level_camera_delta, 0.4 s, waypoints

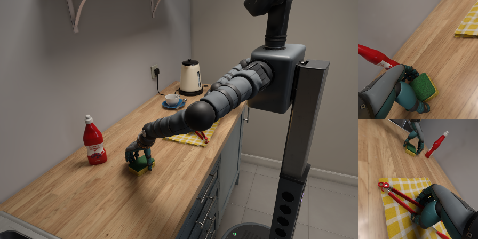R 63 612 1093, -5 100 -2, -93 -5 -35, 31, tips 15 22 124, 19 68 125, 4 68 125, -12 69 121, -28 66 110. L -180 616 833, 0 100 0, 70 0 -71, 81, tips 15 2 125, 21 -95 126, 4 -95 125, -13 -96 121, -27 -94 107. Camera 639, -2 45 89, 100 4 0

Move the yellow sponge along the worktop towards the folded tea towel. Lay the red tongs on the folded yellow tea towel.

R501500500500500500534t501486501i501517501m500517500r500519500l501520500 L500500500500500500499t500499500i500500500m501500499r500501500l500499499
